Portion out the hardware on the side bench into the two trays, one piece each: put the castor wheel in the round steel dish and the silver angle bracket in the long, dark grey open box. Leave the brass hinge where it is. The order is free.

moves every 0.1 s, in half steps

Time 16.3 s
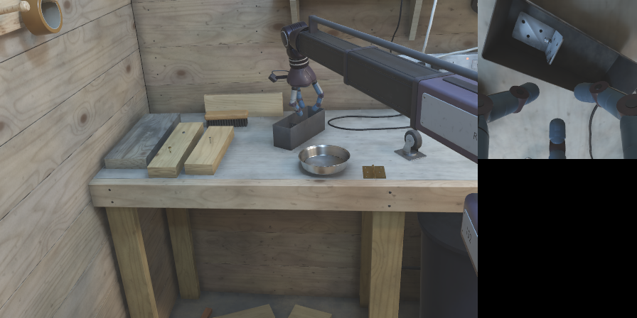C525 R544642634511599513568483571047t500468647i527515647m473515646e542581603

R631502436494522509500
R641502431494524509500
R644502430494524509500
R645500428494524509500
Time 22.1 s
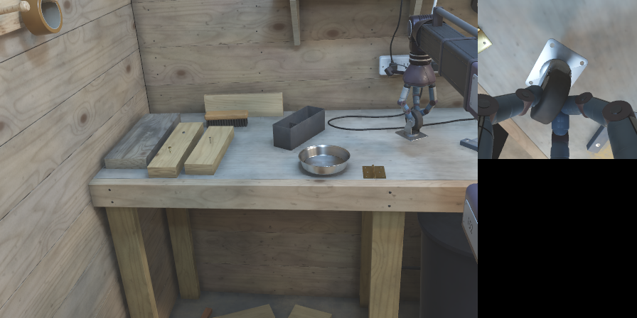C525 R618638597500600500593500536014t500476646i506508642m493508642e616577572

R480500496
R458500492
R426500486
R400500480
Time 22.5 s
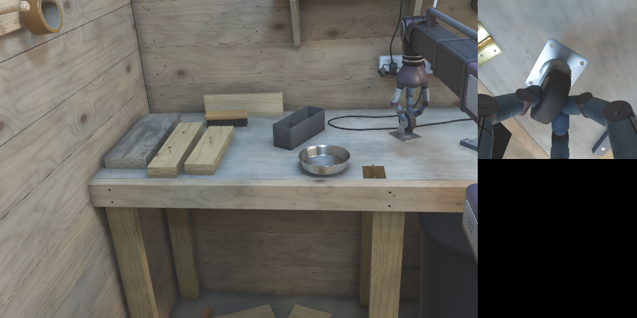C525 R613638596500600500593500536014t500476646i506508642m493508642e612577571

R377500475t500530483m500480493
R360500473
R350500471
R347500469
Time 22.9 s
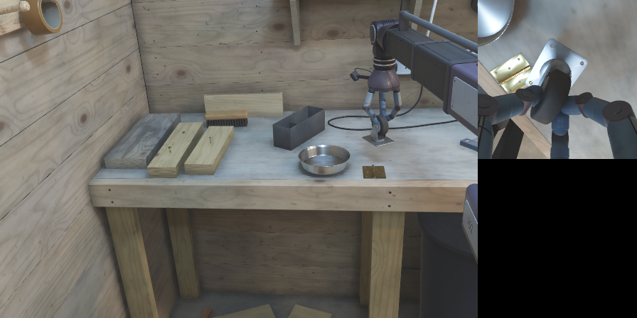C525 R592638593500600500593500536014t500476646i506508642m492508642e594577567

R345500469
R347500469
R354500472
R368500474
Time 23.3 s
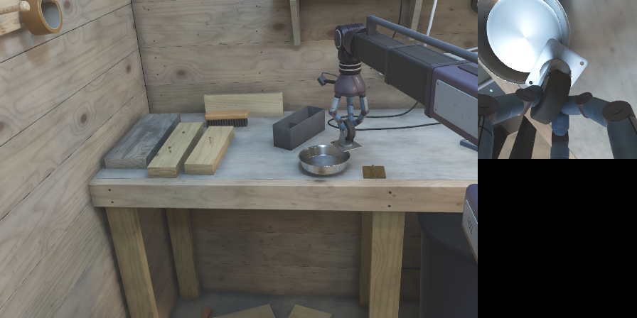C525 R565638587500600500593500536014t500476646i506508642m492508642e572577563

R392500479t500531482i501480494m500480494
R416500484
R448500490
hold
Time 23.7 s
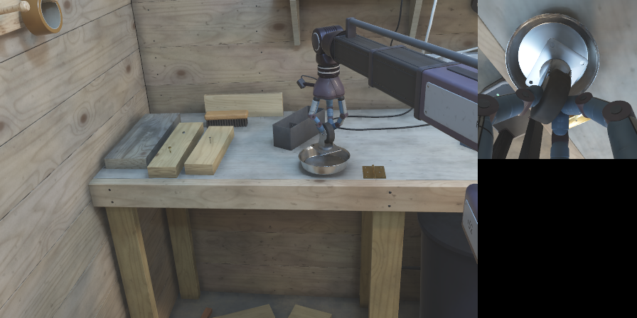C525 R552638585500600500593500536014t500476646i506508642m492508642e559577561

hold
hold
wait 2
R500510500e500512500
R500526500e500528500
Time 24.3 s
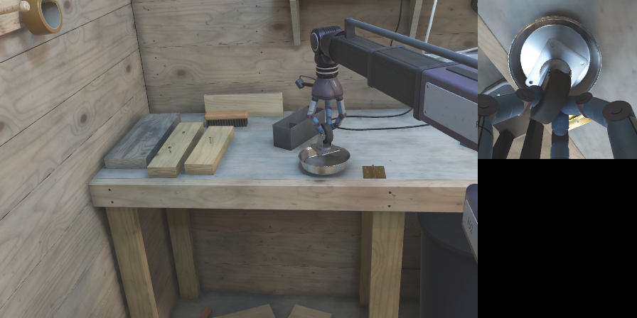C525 R552639585500600500593500536014t500476646i506508642m492508642e558577560

R500546500e500544500
R500560500e500554500
R500562500e500560500
R498552499e500554500
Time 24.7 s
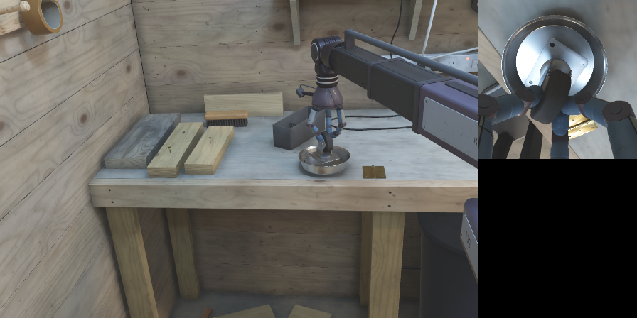C525 R552646585500600500593500536014t500476646i506508642m492508642e558585561

R498534499e500536500
Re500518500
R501504498
hold
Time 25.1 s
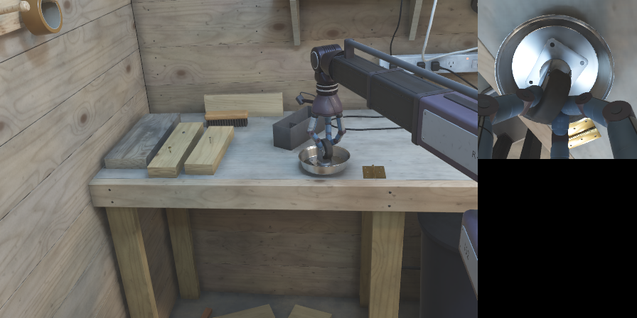C525 R551651585500600500593500536014t500476646i506508642m492508642e558589560

hold
R500500500
hold
R500502500t500518492i498492497m503492497
Rt500502500i500499500m500499500
R502500501t500499500i501500500m499500500
Rt500498500i502500500m498500500
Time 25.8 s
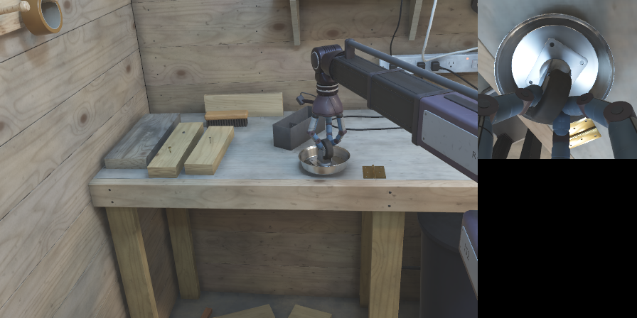C525 R552651585500600500593500536017t500475647i507510643m492510643e558589560

R500500500t500498499i502500500m497500500
Rt500498499i503500500
Rt500494500i514505502m487505502
Ri518506503m484506503
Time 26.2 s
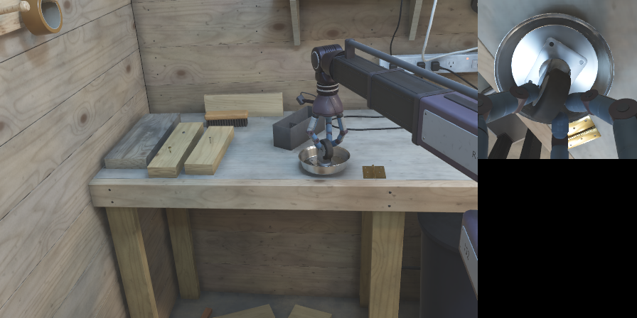C525 R552651585500600500593500536031t500469646i515512644m484512644e558589560

Rt500497501i514504503m488504503
Rt500501500m494502502
Rt500503500
Rt500502500i501500501m498500501
Rm499500500
Rm499500500
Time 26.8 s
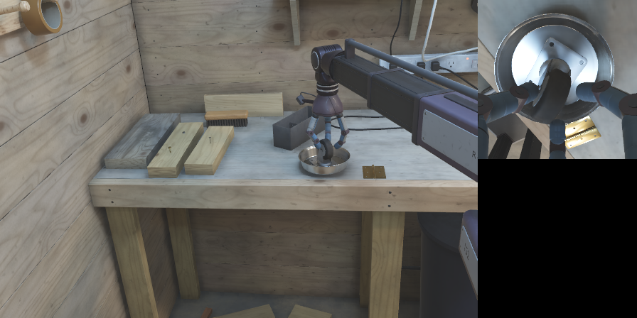C525 R552651585500600500593500536044t500470647i526515647m475515647e558589560

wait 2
R500498500
R500486500e500486500
R500468500e500468500
R500448500e500454500
R500432500e500444500
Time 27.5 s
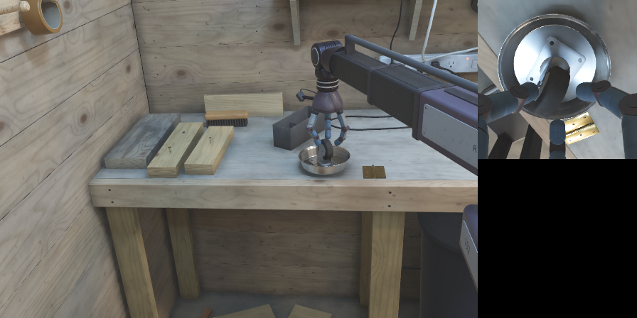C525 R552647585500600500593500536044t500470647i526515647m474515647e558586560

R500426500e500440500
R500426500e500440500
R500430500e500440500
R500440500e500442500
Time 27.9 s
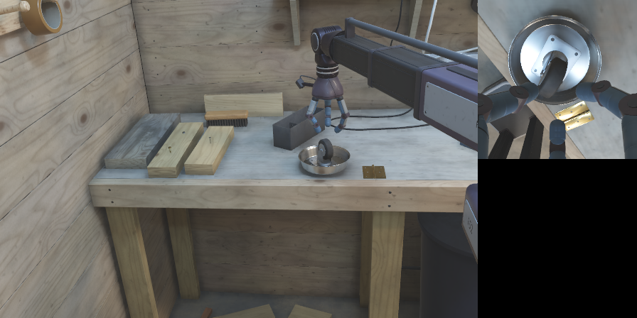C525 R552637585500600500593500536044t500470647i526515647m474515647e558576560

hold
hold
hold
hold
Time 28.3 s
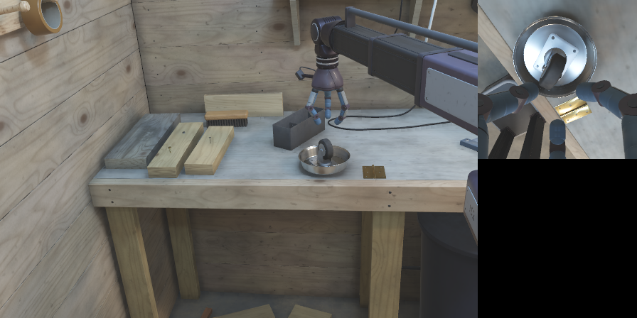C525 R552632585500600500593500536044t500470647i526515647m474515647e559571560

R505500476t500498500i502501500m498501500
R513498451t500497500i503501500m497501500
R522498418
R528498397
